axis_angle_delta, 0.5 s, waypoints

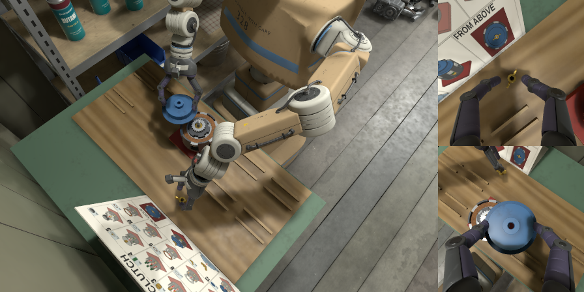R 451 33 187, 40 34 -85, 64 -76 0, 75, tips 0 -46 146, 0 45 147. L 607 232 71, 35 -20 -91, -51 -86 -1, 36, tips 0 27 146, 0 -26 146. Base. Camera 711 500 970, -30 -32 -90, -76 65 2

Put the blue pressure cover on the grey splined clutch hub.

right position: -2.3 5.8 -2.1; rotation: 0.02 -0.01 1.00 15.3; gripper: 6.1; thumb: 0.0 2.5 -0.4; index: 0.0 -3.5 -0.7
left position: 0.0 0.0 0.0; gripper: 3.6; thumb: 0.0 -0.1 -0.1; index: 0.0 0.0 0.0
base: 0.0 0.0 0.0
